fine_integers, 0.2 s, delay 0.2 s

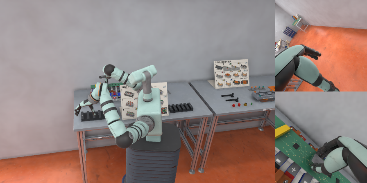R 422 -577 156, 2 1 -100, 20 -98 -1, 17, tips 13 23 105, 20 52 106, 5 53 105. L 399 300 456, 0 0 -100, -100 0 0, 81, tips 13 10 103, 18 -89 104, 3 -90 105. Base. Camera 88 1380 1287, 2 -85 -52, -100 -4 4
42191,-57714,15631,-31178,-3163,-309,1727,1309,2308,10501,2010,5241,10574,540,5350,10507,39918,30020,45575,-22160,22195,0,8060,1269,1032,10331,1784,-8904,10426,342,-8953,10525,0,0,0

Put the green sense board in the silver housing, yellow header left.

42255,-57757,14621,-31172,-3137,-345,235,1541,3693,10109,1856,4276,10267,546,4910,10315,39940,30003,45571,-22164,22196,13,8060,1268,1032,10331,1784,-8904,10426,342,-8953,10525,6,-1,2
